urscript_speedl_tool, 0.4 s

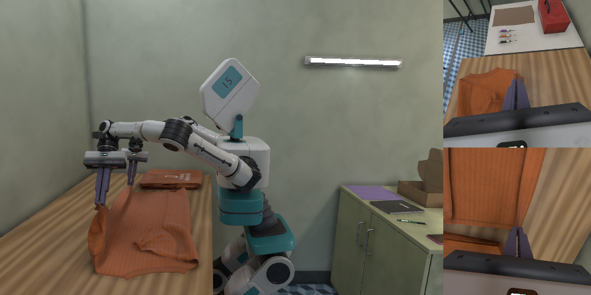R -443 454 1346, -15 99 -3, -97 -16 -19, 5. L -374 348 839, 7 80 -60, -99 0 -12, 3. Base. Camera 518, 1 19 98, 100 -3 0

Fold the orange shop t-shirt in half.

speedl(in_tool([0.001, -0.035, -0.008, -0.10, 0.00, 0.00]), a=5) # right
rq_move(249) # right
speedl(in_tool([-0.002, -0.106, -0.010, 0.16, 0.01, -0.19]), a=5) # left
rq_move(255) # left
set_base([0.000, 0.000, 0.000])
